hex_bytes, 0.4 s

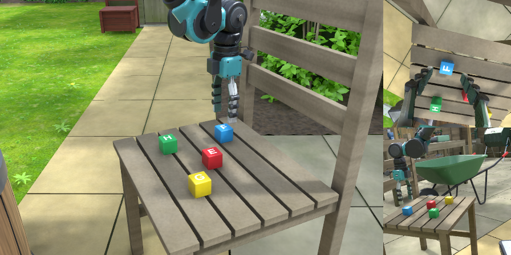R 83 402 881, 0 100 0, 40 0 -92, 72. Camera 920, -1 45 89, 100 2 0

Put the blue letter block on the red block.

7F87FC94A800800800607
